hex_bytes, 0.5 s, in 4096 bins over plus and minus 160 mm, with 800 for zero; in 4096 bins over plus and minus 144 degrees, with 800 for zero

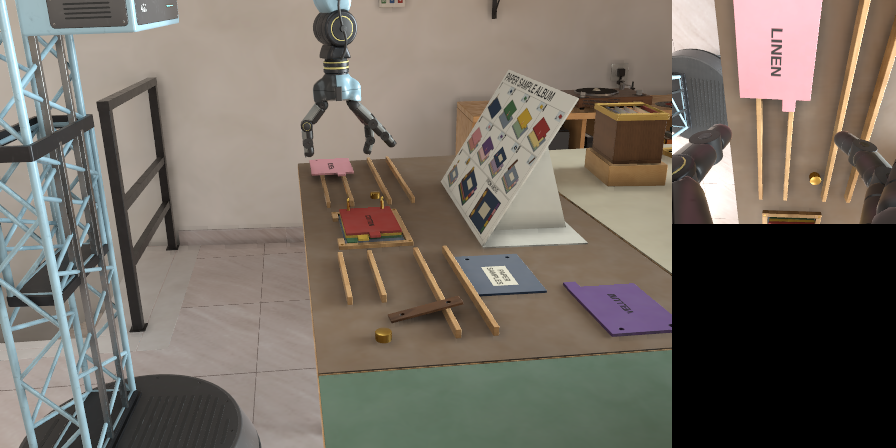R -6 357 1547, 0 100 -1, 100 0 7, 118, tips 0 -72 176, 30 125 157, 0 69 178, -30 124 157. Camera 448, -1 34 94, 100 3 0

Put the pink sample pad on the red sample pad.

C6779E8B780080080038B800800800800800800800800800800800800
